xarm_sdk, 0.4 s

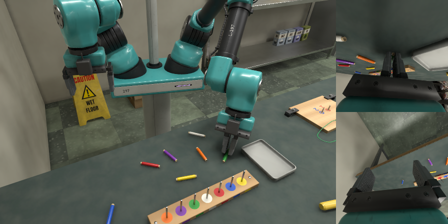R 553 -236 183, 0 0 -100, 0 100 0, 94. L 696 129 19, 32 -24 -92, 60 80 0, 8. Camera 1130 -121 485, -80 13 -58, 17 98 -1
right.set_servo_cartesian([553.1, -236.1, 183.0, -180.0, 0.0, -180.0])
right.set_gripper_position(850)
left.set_servo_cartesian([695.5, 128.8, 18.5, -180.0, 23.4, 143.0])
left.set_gripper_position(72)

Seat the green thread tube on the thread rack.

left.set_servo_cartesian([696.0, 128.5, 34.4, -181.1, 22.2, 141.6])
left.set_gripper_position(0)
